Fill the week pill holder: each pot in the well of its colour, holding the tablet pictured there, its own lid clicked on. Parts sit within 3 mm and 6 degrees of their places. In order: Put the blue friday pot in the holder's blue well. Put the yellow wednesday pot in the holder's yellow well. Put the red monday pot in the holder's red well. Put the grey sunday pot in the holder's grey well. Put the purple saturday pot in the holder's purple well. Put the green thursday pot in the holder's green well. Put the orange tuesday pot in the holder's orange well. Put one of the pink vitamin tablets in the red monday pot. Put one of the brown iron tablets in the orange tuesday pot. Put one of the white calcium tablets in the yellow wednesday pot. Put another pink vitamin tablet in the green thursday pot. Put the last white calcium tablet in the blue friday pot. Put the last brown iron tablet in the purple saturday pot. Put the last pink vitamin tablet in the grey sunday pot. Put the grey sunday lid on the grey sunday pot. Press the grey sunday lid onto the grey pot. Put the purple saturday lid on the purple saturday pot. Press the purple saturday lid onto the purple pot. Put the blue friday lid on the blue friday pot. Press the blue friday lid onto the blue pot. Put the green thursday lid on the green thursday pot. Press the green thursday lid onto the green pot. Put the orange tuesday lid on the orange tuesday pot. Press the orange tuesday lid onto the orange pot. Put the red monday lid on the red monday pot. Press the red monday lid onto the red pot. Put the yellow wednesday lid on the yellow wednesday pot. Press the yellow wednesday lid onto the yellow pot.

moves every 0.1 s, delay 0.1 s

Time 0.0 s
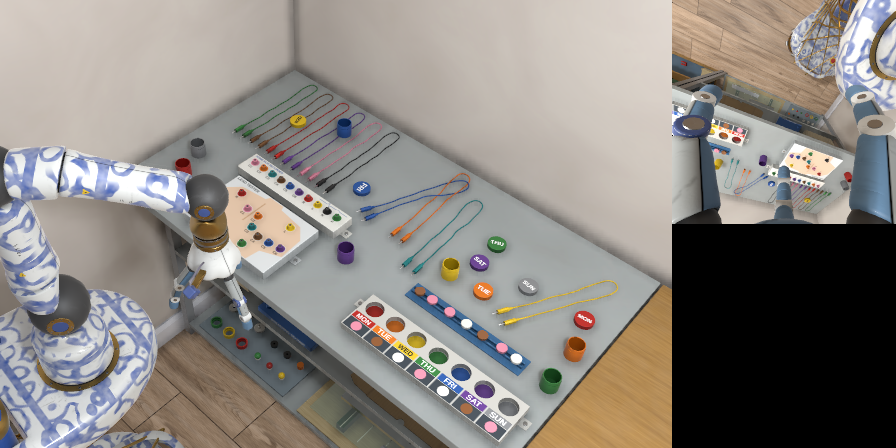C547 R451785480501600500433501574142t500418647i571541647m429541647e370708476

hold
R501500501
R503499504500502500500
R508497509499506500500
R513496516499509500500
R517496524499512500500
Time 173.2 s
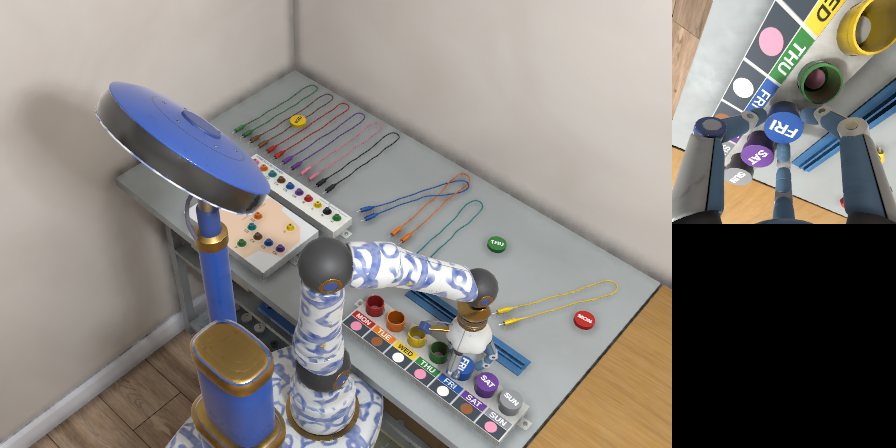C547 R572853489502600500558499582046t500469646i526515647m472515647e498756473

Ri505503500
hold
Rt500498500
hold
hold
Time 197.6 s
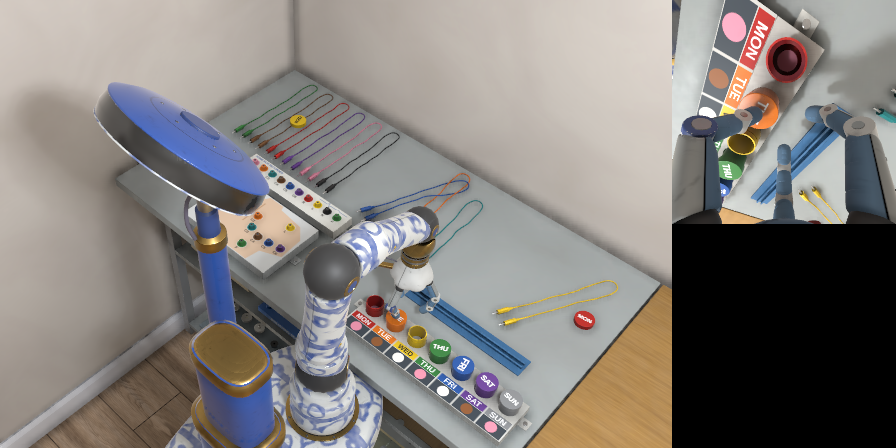C547 R545851528497600497568504574057t500463646i531518646m468518646e501756470

R501496500t500500503
R500498499
Rt500500499
Rt500500499
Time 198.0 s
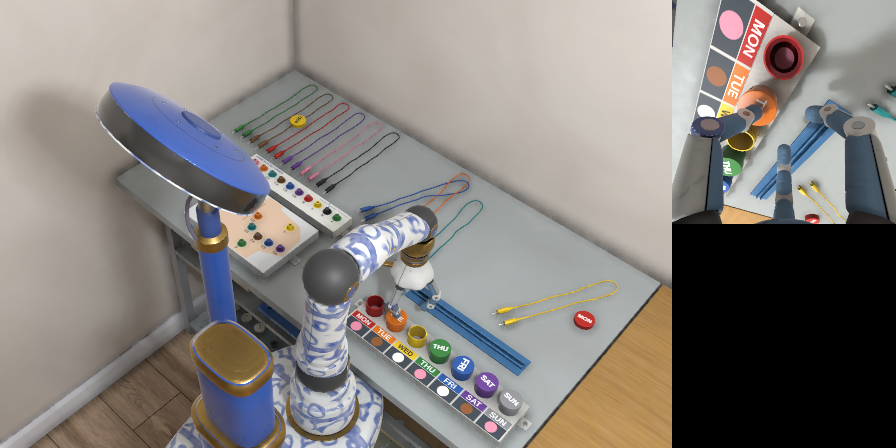C547 R545850528500600500568501573057t500463648i531518646m468518646e501757467

R502499500i501501500
R510493501t500494499i506503500m495503500
R520489501500499500500t500488499i511506500m490506500
R536491500500497500500t500486499i513507500m487507500
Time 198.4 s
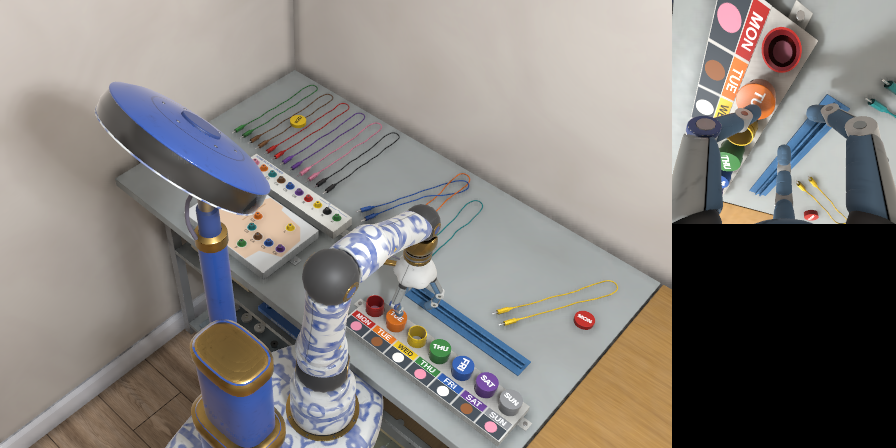C547 R548848528500600500568500574063t500460647i534520646m466520646e501757467

R550495501500496500500
R557498501500495500500i505503500m495503500
R558500501500495500500
R558501500500494499500
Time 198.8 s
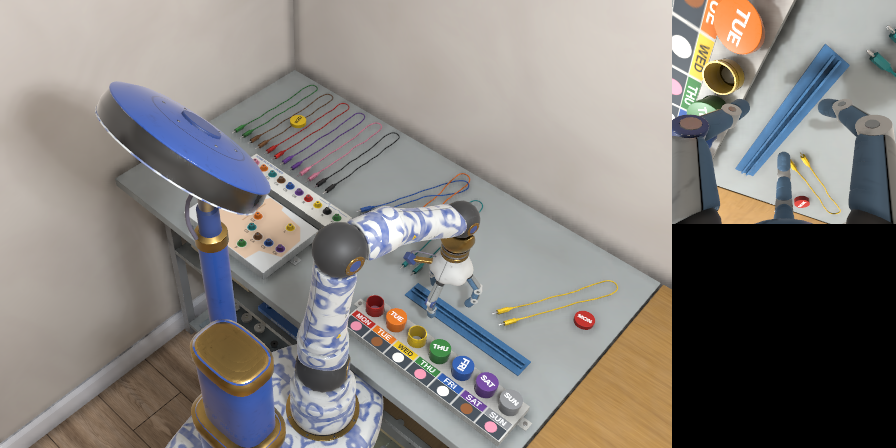C547 R571846528499600500562501578087t500448646i545526646m455526647e506757488

R560501500500494499500
R560500500501494499500e531518550
R559500500501494499500
R558501500500493499500
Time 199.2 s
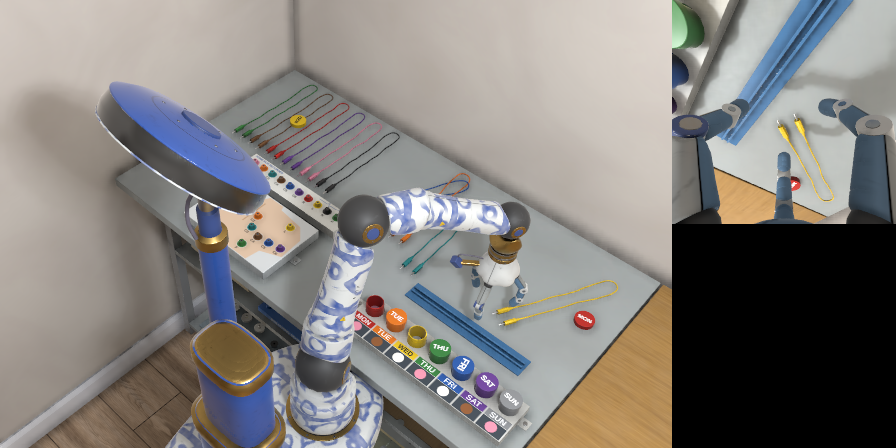C547 R596846527499600500555501584087t500448646i545526646m455526647e520764508

R560501500500493499500
R559501501501493499500
R559500501501494499500
R559501500501494499500
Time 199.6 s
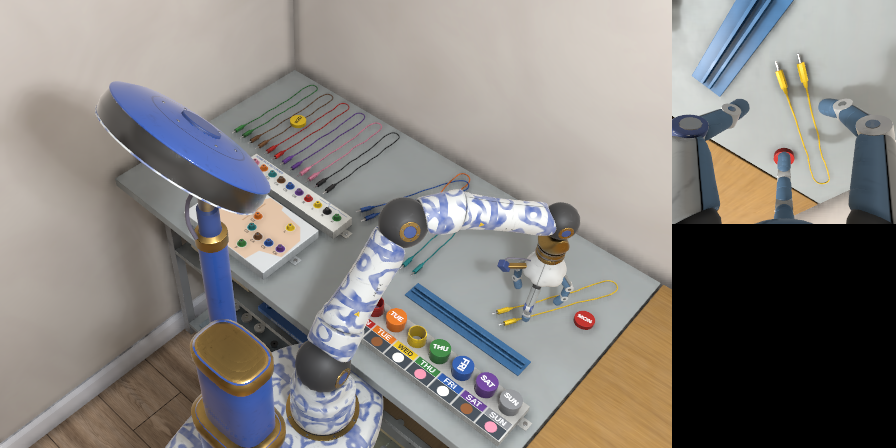C547 R620846527499600499546501589087t500448646i545526646m455526647e541777515

R558503500501494499500
R553511500501494499500
R544519500501495499500
R528523500501495499500
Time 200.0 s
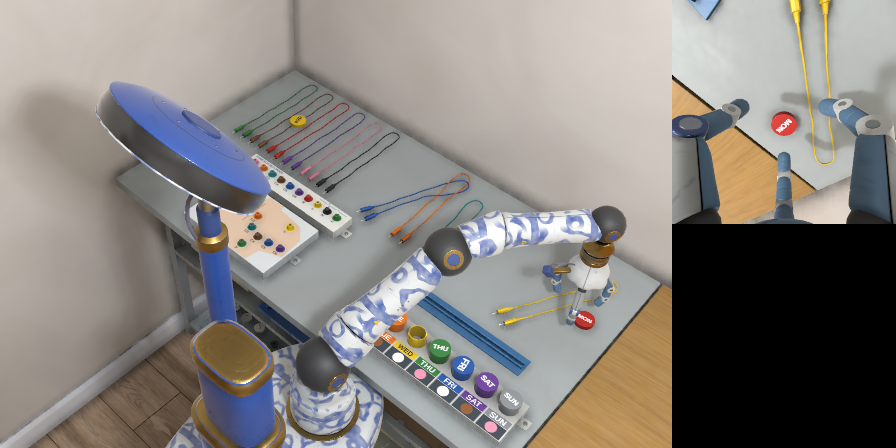C547 R642850527499600499538501592087t500448646i545526646m455526647e563798511

R514521500501496499500
R504512501
hold
hold
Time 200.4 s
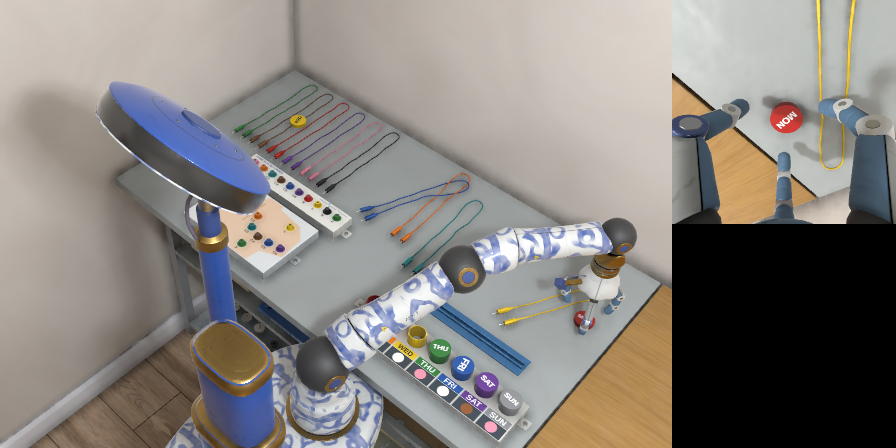C547 R645856527500600500535500594087t500448646i545526646m455526647e566802510

R500499500500499500500
hold
hold
hold
R501508502t500506500i495497500m505497500
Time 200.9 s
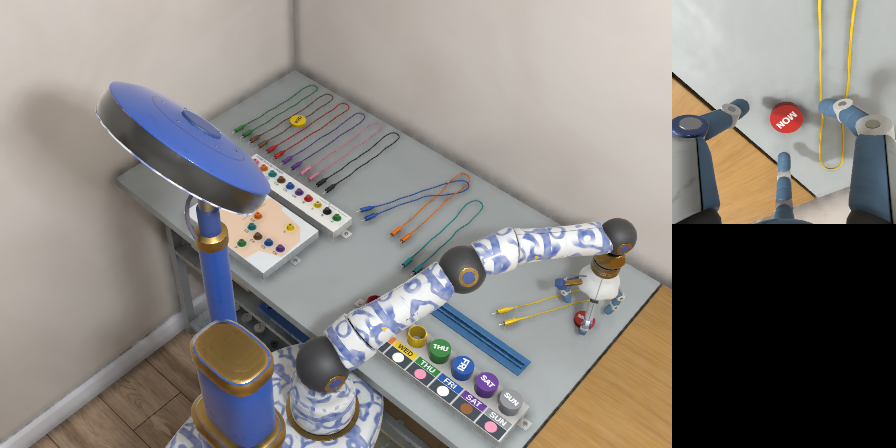C547 R645856527500600500534500594087t500448646i545526646m455526647e567802510

R503517504501501499500t500512500i490494500m510494500
R503518504t500512500i489494500m510494500
R501512501t500512500i490494500m510494500
R500507500t500511500i490494500m510494500
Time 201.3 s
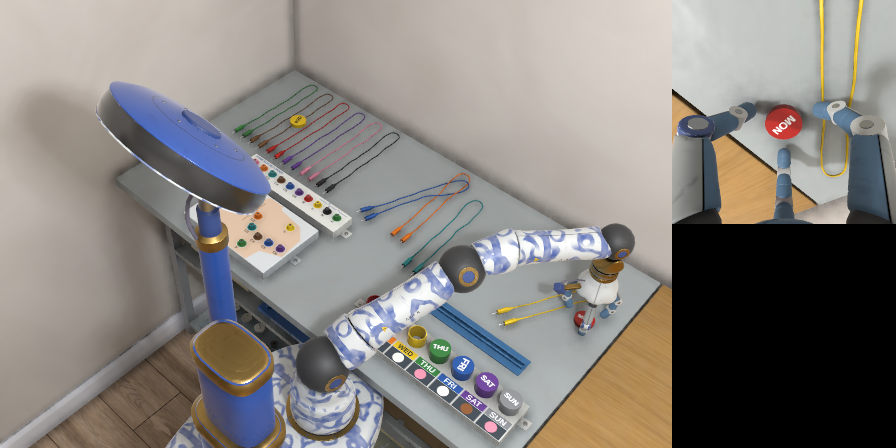C547 R646862528500600501535499594066t500460646i536521647m464521647e567803511

Rt500511500i490494500m510494500
R499502500t500510500i490494500m510494500
Rt500504500i496498500m504497500
Rt500499500i499500500m501500500
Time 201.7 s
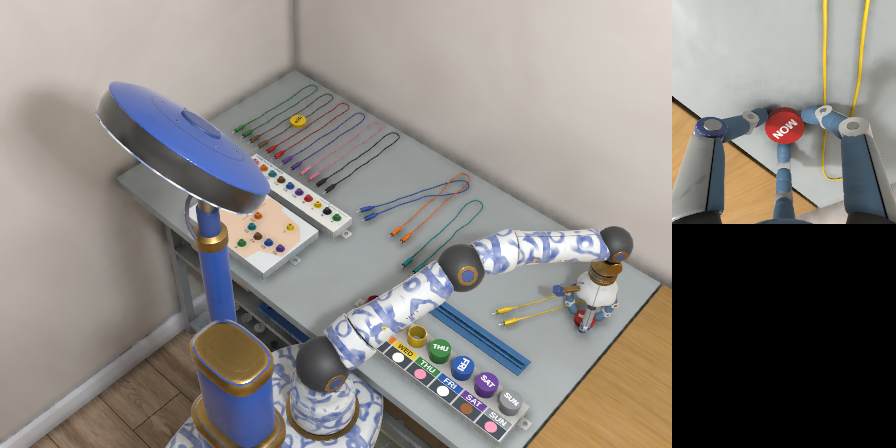C547 R647862528501600501535499594044t500472647i526515647m472516647e566803512

Rt500504498i493496497m508496497
R500500500t500510497i487492495m514493495
R500489500t500513495i483490493m518490493
R497476500i484491493
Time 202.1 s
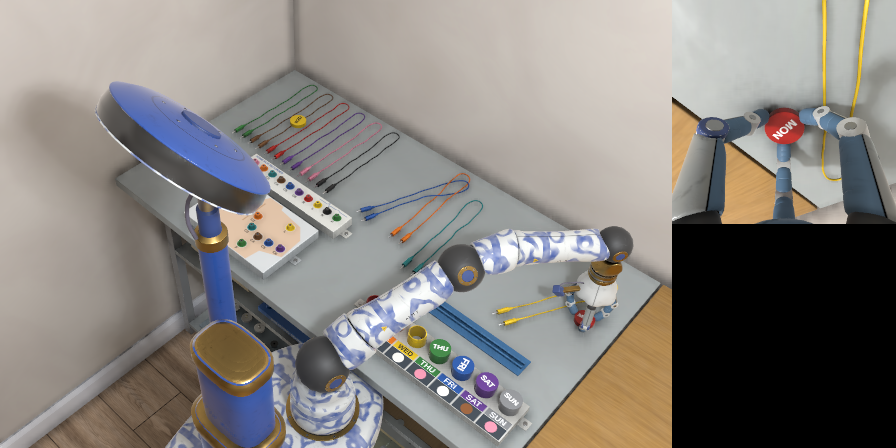C547 R647861528501600501535499594041t500473646i525513646m474515646e567803511

R486464500m516491493
R473460500500500499500e470461509
R457470501
R447485501500500499500
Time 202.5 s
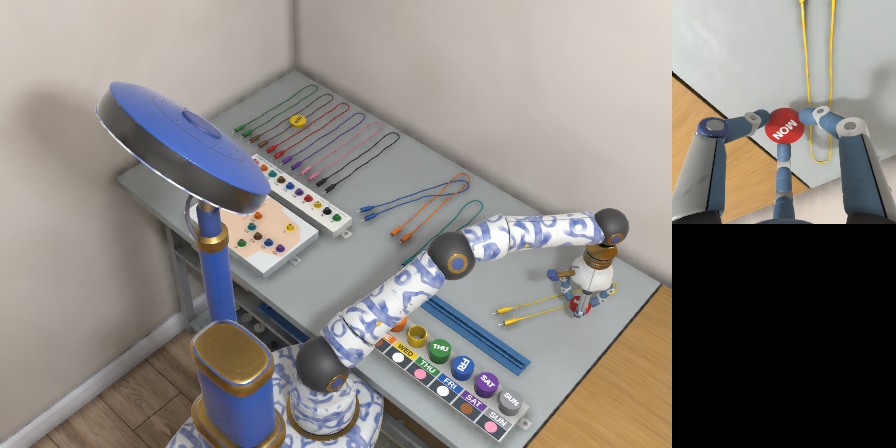C547 R636847528502600501535498594041t500473646i525513646m474515646e555789514

R442495500500500499500
R441498500500500499500
R440500501499500499500
R440500500499500499500
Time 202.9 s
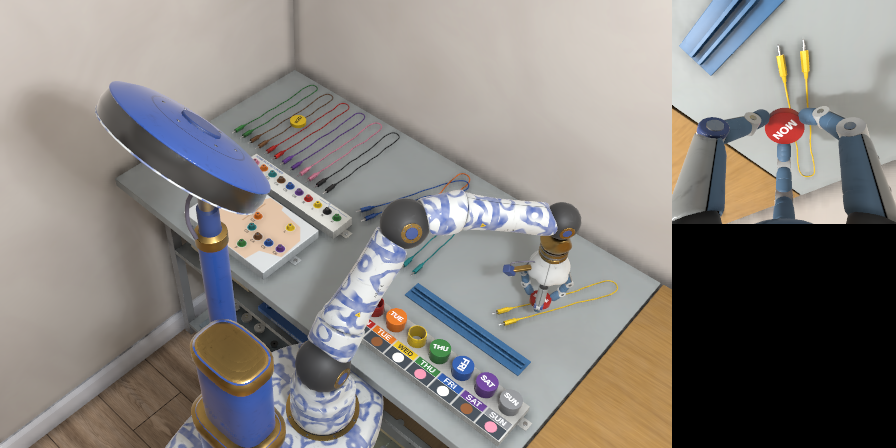C547 R612846529505600502535497594041t500473646i525513646m474515646e530770512

R441499500499499499500
R441499500500499499500
R441499501500500499500
R441499501500500499500
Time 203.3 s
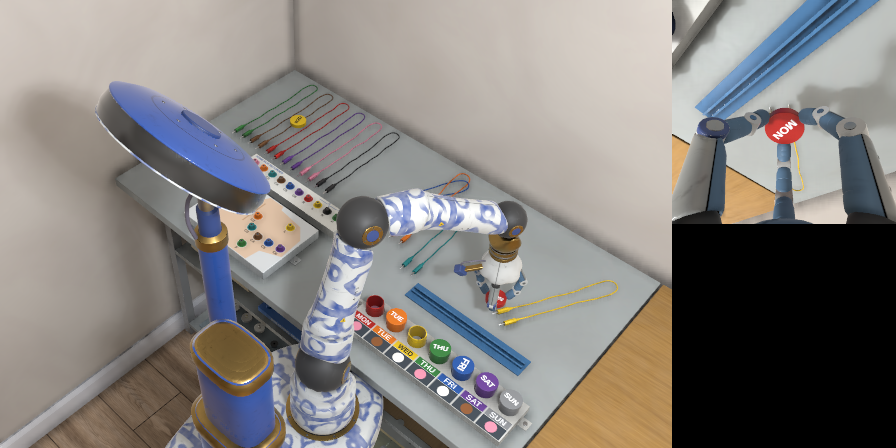C547 R587846529508600502534495594041t500473646i525513646m474515646e511759497

R442499500499500499500
R442499500499500499500
R443499501500500499500i484493494m515490494
R443499501500500499500
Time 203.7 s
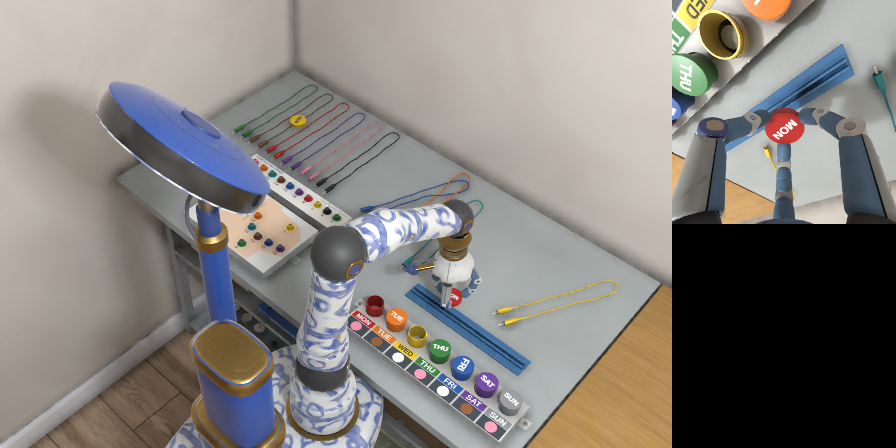C547 R563846530510599502534494594041t500473646i525514646m474515646e502756474

R442499500500500499500
R443499500500500499500e496507463
R446499500500500499500
R451499500500500499500
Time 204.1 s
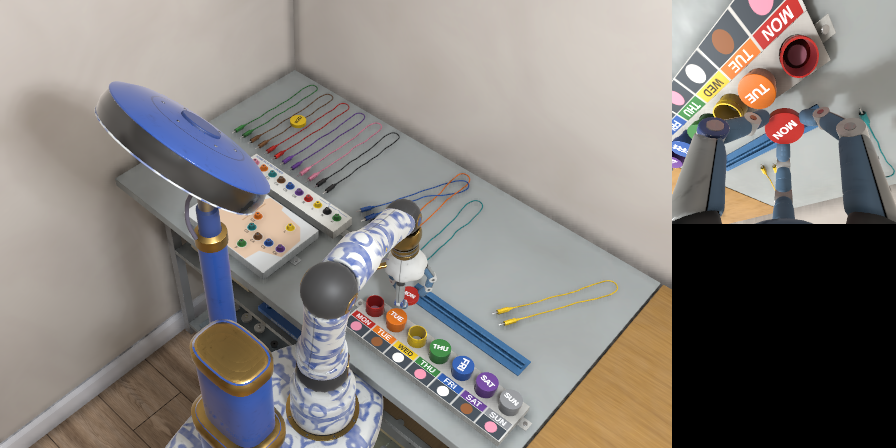C547 R539845530513599503534493594041t500473646i524514646m473514646e500759458

R462499501
R474499501500501500500i485491493m517491493
R486500501
hold
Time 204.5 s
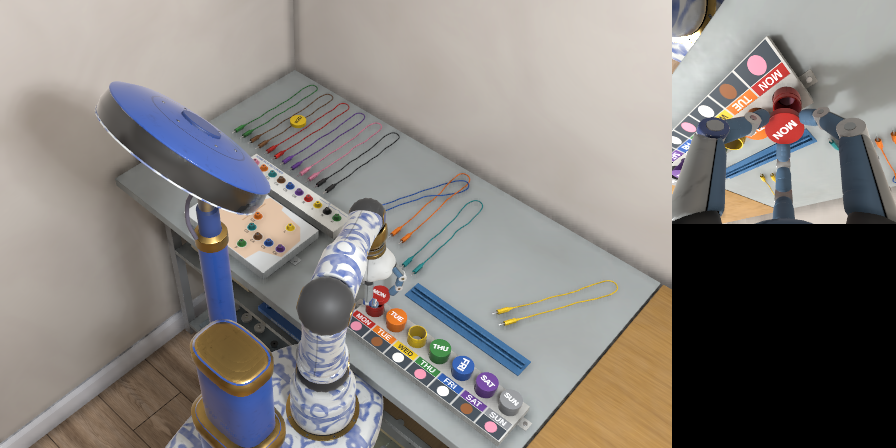C547 R527845531514599503534493594041t500473646i524514646m474515646e499760454

hold
hold
hold
R498506501501500498500
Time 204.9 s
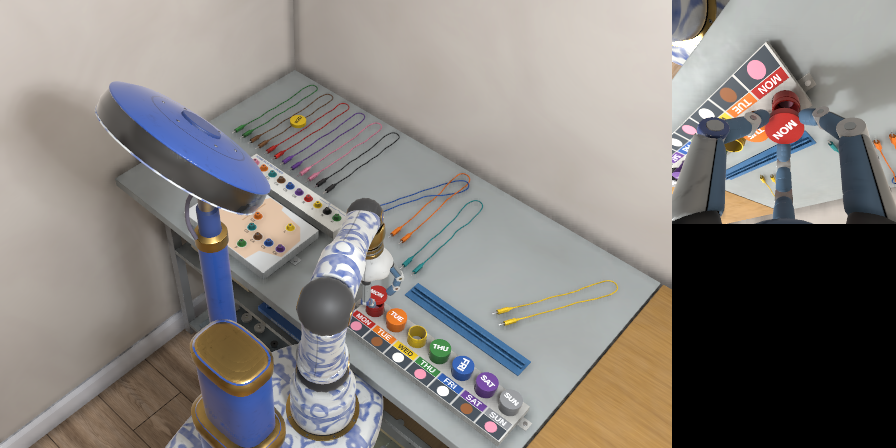C547 R527845531514599503534493594040t500473646i524514646m474515646e499760454

R497513502501500496500
R497514501500499496500
R499510500
R500507500
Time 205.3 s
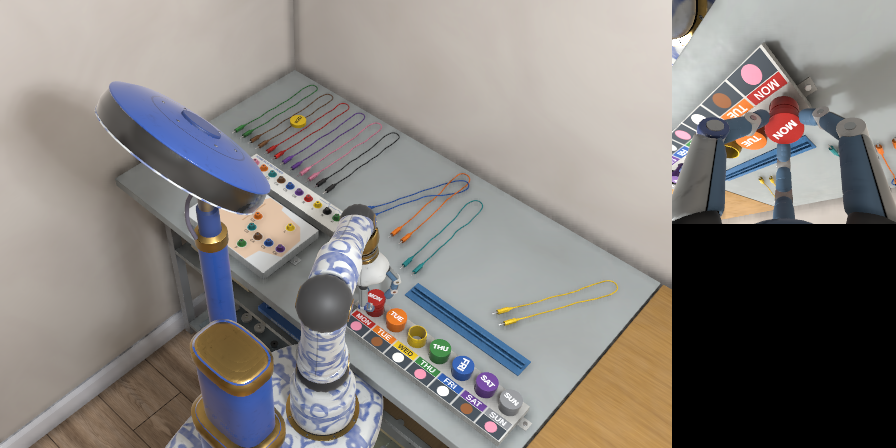C547 R526850531518598503533491594040t500473646i524514646m474515646e498759455

R501504500
R502502500
R503502500500500501500
R502502501500500504500
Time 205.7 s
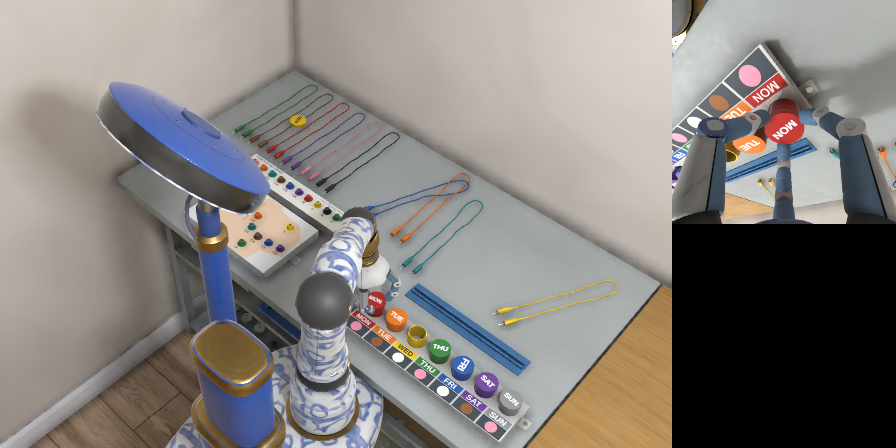C547 R527852531518598503533491594040t500473646i524514646m474515646e498759456

R502502501499500506500
R501502500499500508500
R501503499498501509500
R501502499499501506500
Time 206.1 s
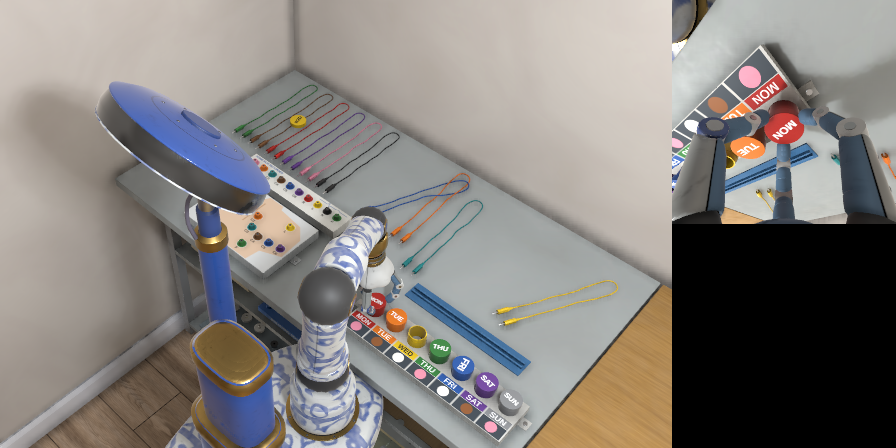C547 R527853531507600502535496594040t500473646i524514646m474515646e499758459

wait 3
Rt500506498i492496497m509495497
Rt500501500i499500500m501500500
Rt500499500i501500500m499500500
Rt500498500i501501500m499501500
Rt500498500i502501500m499501500
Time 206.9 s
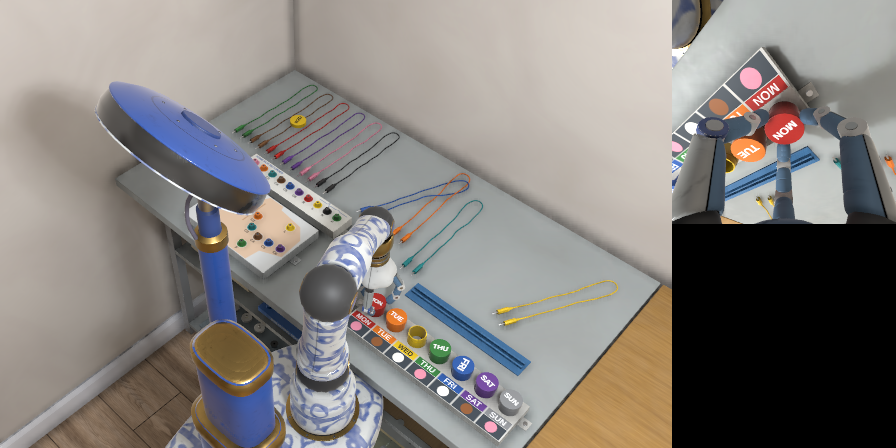C547 R527853531505600502535497594044t500471646i526515646m472516647e500758459

Rt500497500i502501500m498501500
Rt500494500i505503500m496503500
Rm497502500
Rt500496500
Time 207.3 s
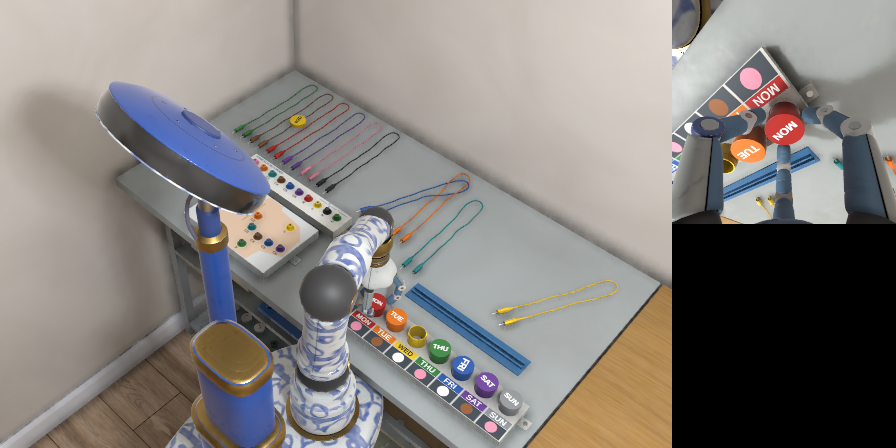C547 R527853531505600501535497594054t500466646i530517646m469518647e500758460

hold
Rt500499501
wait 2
R501493500499500503500
R501487502498500506500
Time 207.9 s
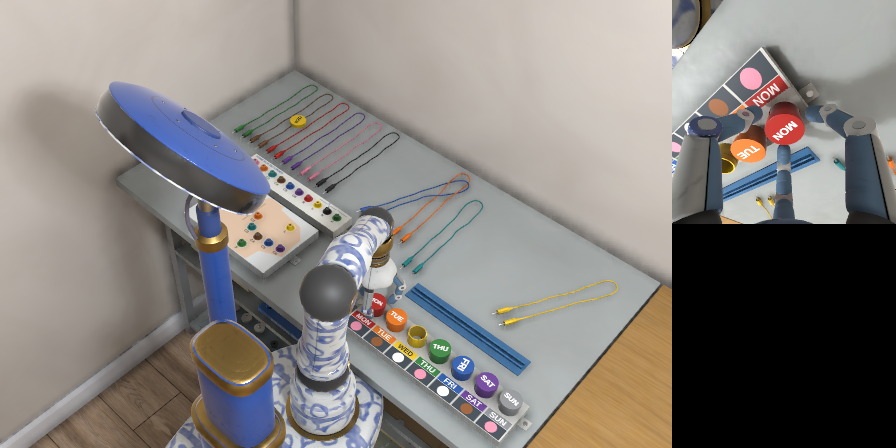C547 R527852531504600501535498594056t500464647i531518646m468518647e500758460

R504488509
R506495516
R508500520
R508503519
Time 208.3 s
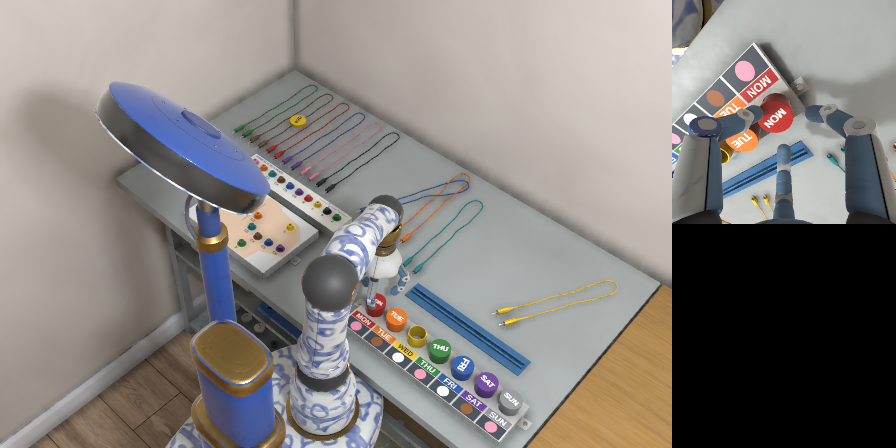C547 R529849537500600500535501594056t500464647i531518646m468518647e501757467

R505507512
R501511504
R500515500
R500518500501500500500
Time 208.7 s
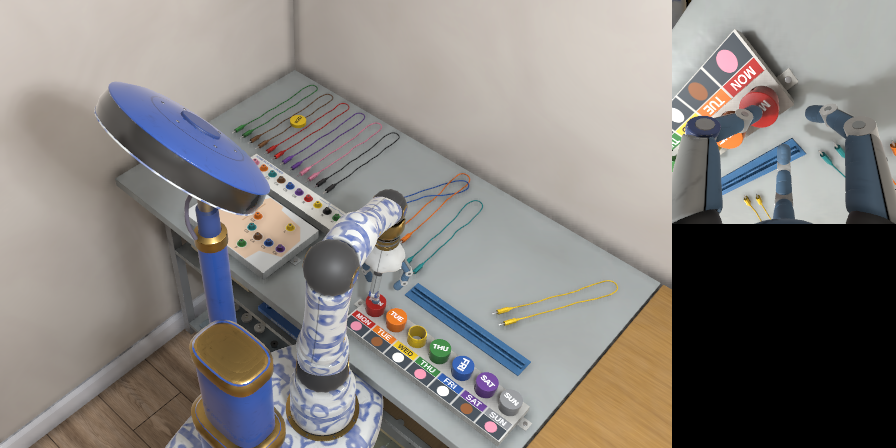C547 R530851539499600498535502594056t500464645i531518646m468518647e501756473

R500518501
R500515502
R500506502
R500497501t500498504
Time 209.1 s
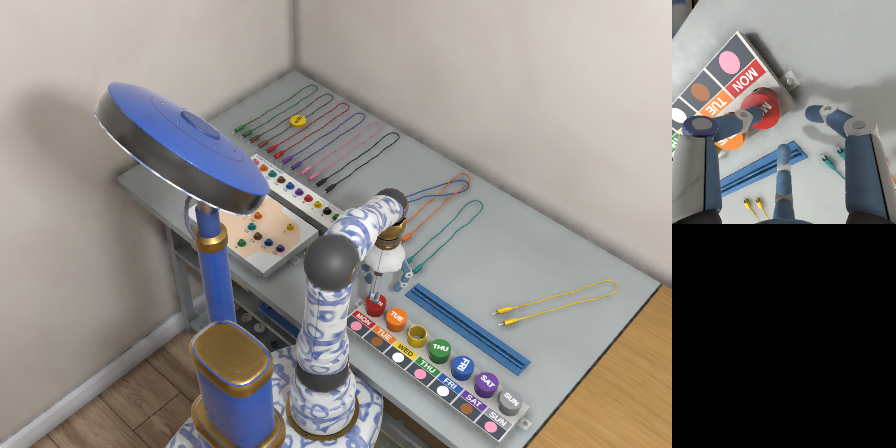C547 R530851540498600496535505594056t500464645i531518646m468518647e501756474

R500496500
hold
R500499500
Rt500500499
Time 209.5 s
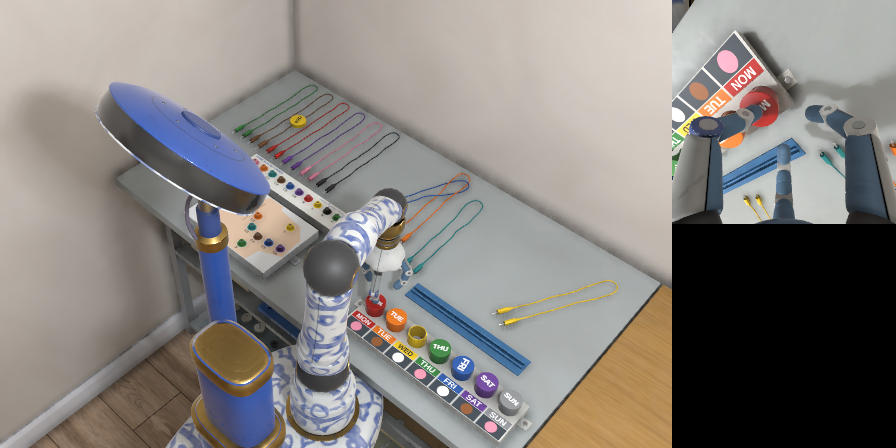C547 R530850540499600499535501594057t500463648i531518646m468518647e501756471

R500499501t500499499i502501500m499501500
R502494507t500493499i507504500m494504500
R505489516500501500500t500488500i511507501m489506500
R509490530500503500500t500487500i512507501m488507500
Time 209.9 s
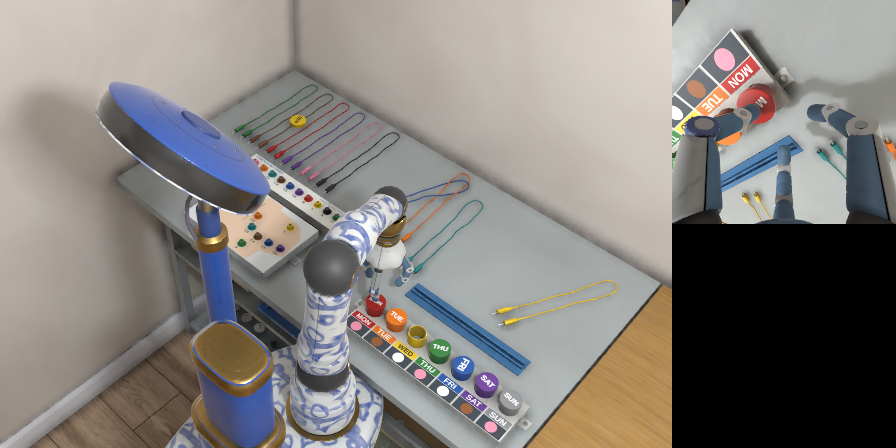C547 R531848542500600500535501594065t500459647i535520646m465520647e501756472

R513494542500505500500i508505500
R515498549500507500500
R515500550501507500500
R515501550501508500500
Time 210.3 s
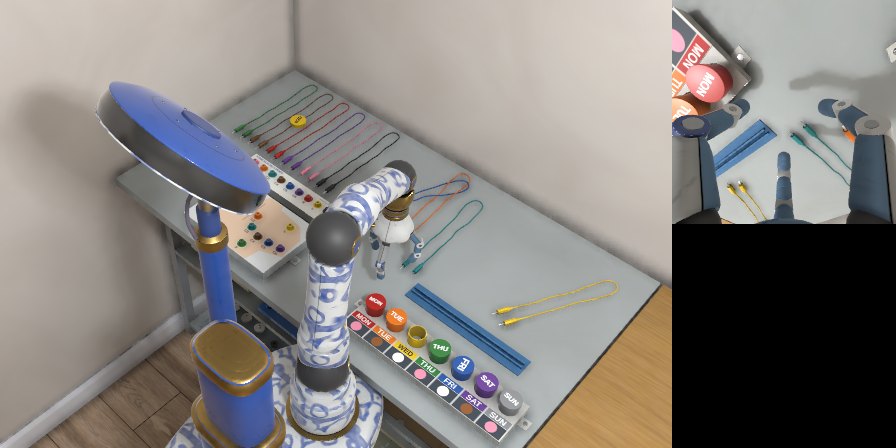C547 R537846562499600499543501590087t500448647i545526647m455526647e502757494

R515501550501508499500
R516500551501508499500e502517550
R516500551501509500500
R515500551501509500500
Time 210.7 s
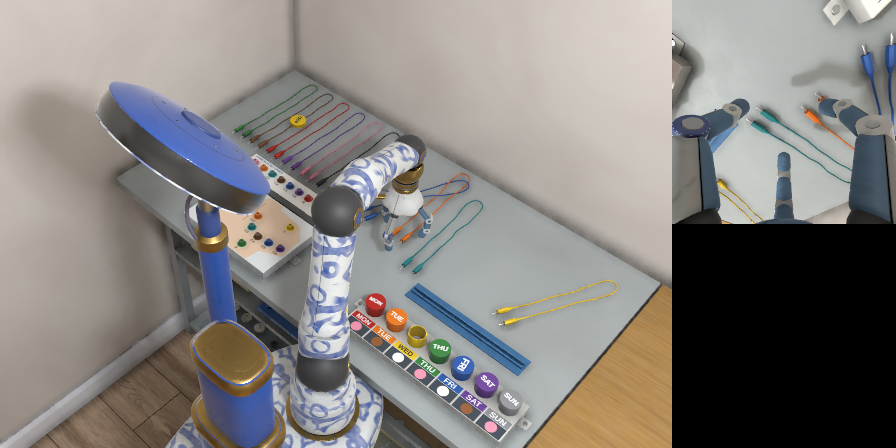C547 R544846583499600499554502584088t500448647i545526646m455526647e504764516

R515500550501508500500
R514500547501508499500
R513501542501508499500
R510500531501507500500
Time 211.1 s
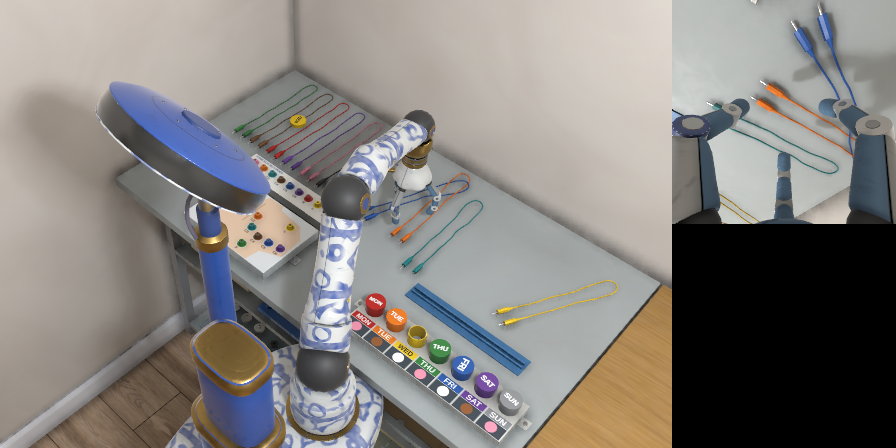C547 R550846603500600499563501577088t500448647i545526646m455526647e509776534

R507500521501505500500
R504500511501503500500
R501500504
hold
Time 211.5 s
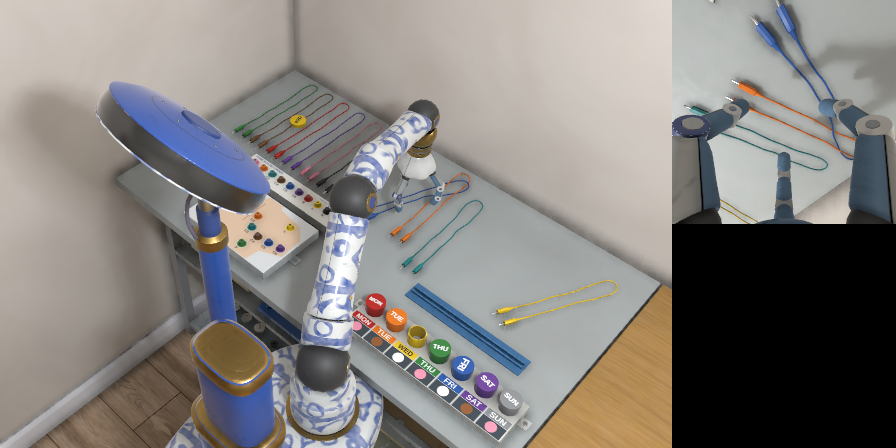C547 R552846608499600499567501574088t500448647i545526646m455526647e512781538

hold
hold
B500503500
B500508500
B500514500
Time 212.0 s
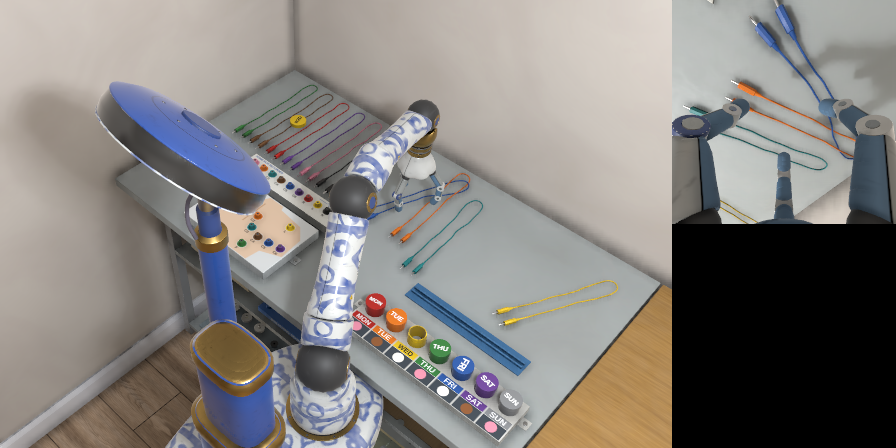C547 R552846609499600500567501574088t500448647i545526646m455526647e511781539

B500520500
B500526500
B500531501
B500535501
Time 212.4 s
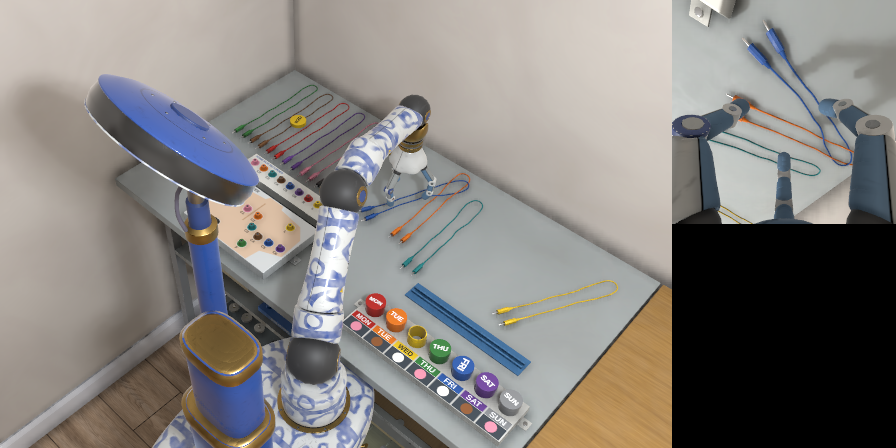C547 R545846615499600500567501574088t500448647i545526646m455526647e503781546

B500540501
B500544500
B500547500
B500550501
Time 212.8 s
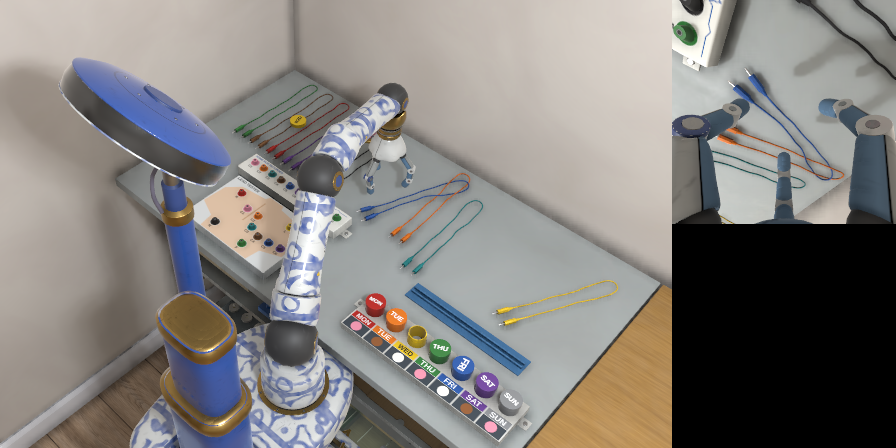C547 R533846625499600500567501574088t500448647i545526646m455526647e494781555

R500500500 B500553501
B500555501
B500555500
B500557501
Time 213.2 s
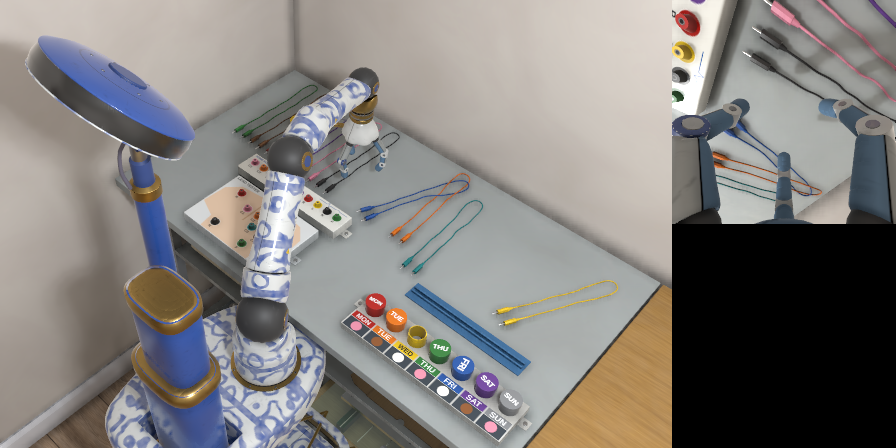C547 R515846642499600500567501574088t500448647i545526646m455526647e473781574

B500557501
B500555501
B500553500
B500552501
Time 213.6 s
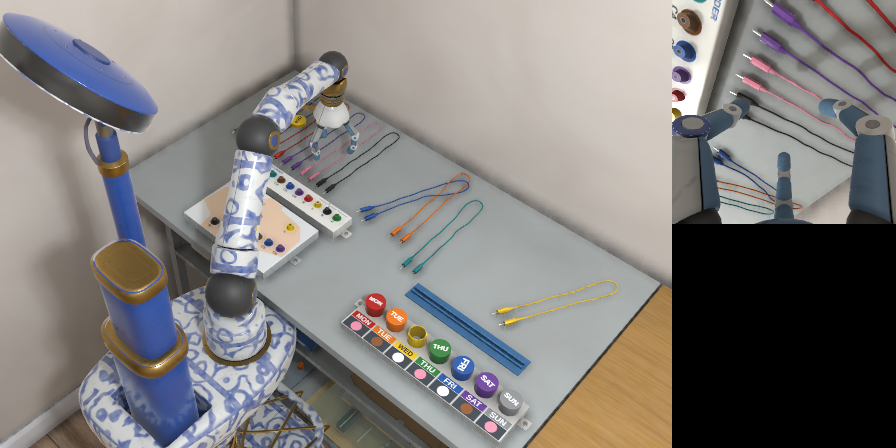C547 R497846659499600499567501574088t500448647i545526646m455526647e456781590

B500550501
B500547501
B500543500
B500539500
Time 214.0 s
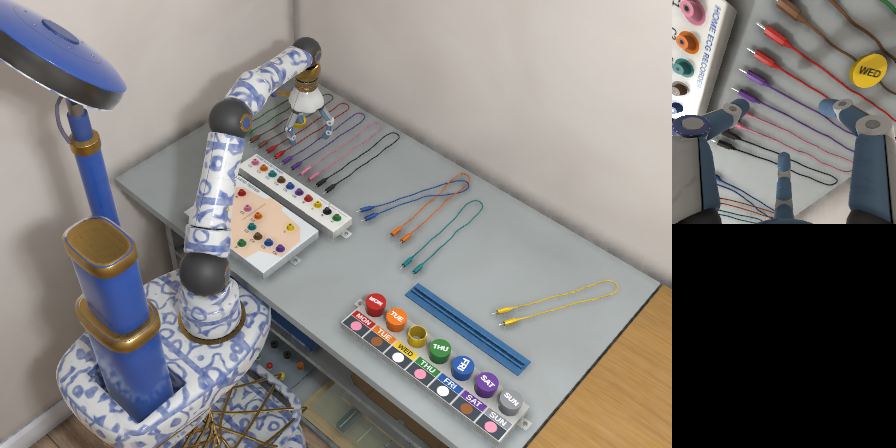C547 R481846673499600499567501575088t500448647i545526646m455526647e441781604

B500534500
B500528501
B500523501
B500518500
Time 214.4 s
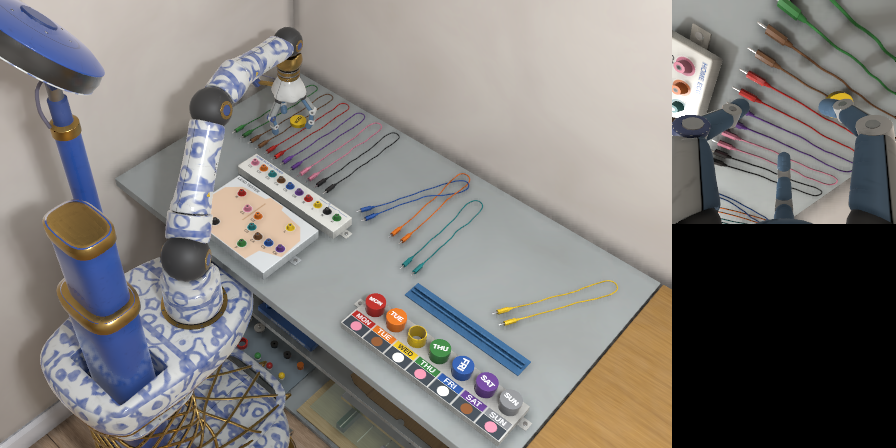C547 R471846682499600499566501575088t500448647i545526646m455526647e431781612

B500512500
B500506500
hold
hold
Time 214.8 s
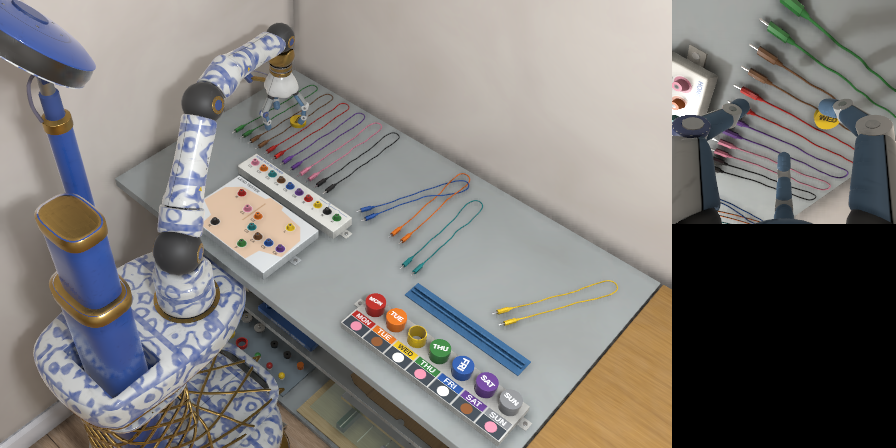C547 R468846685499600499566501575088t500448647i545526646m455526647e429781614

R501500501500501500500
R504500507500505500500
R508500514500509500500
R513500523500513500500
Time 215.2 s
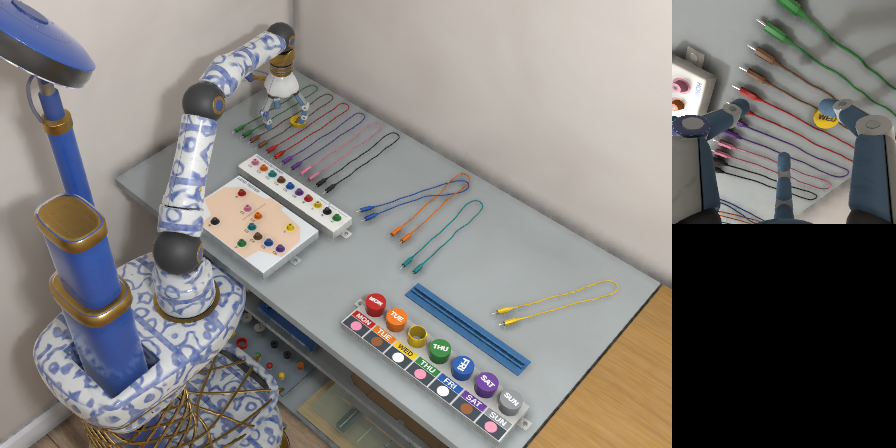C547 R469846687499600499570501571088t500448647i545526646m455526647e431785617

R517501528500515499500
R516508527500516499500
R512514521501515500500
R507515513501514500500
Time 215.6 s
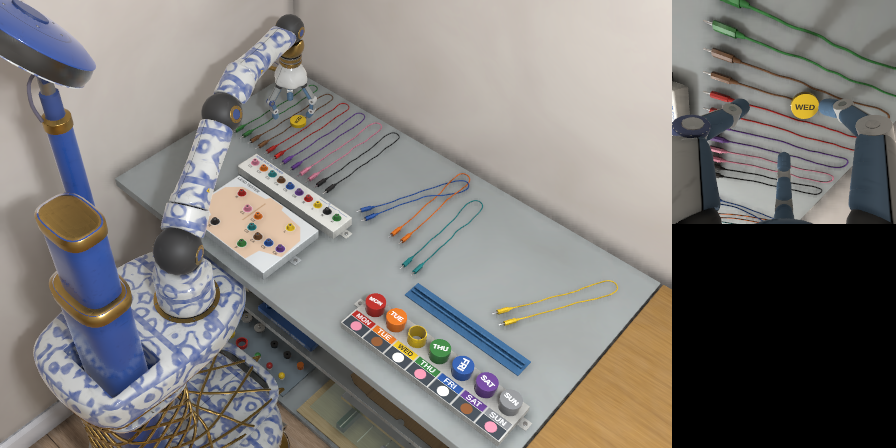C547 R475848697500600499584501555088t500448647i545526646m455526647e441803627

R504513506501512500500
R501507501501508500500
R501503500500503500500
R500500500
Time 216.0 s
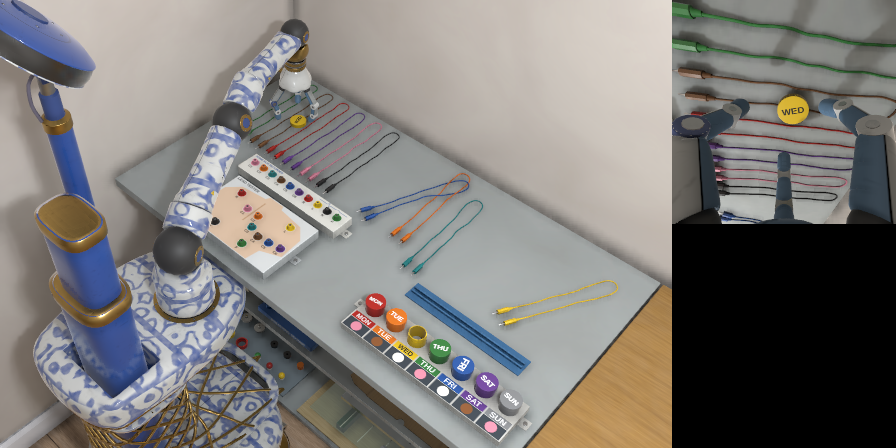C547 R477853700500600500591500542088t500448647i545526646m455526647e442806628

hold
hold
hold
hold
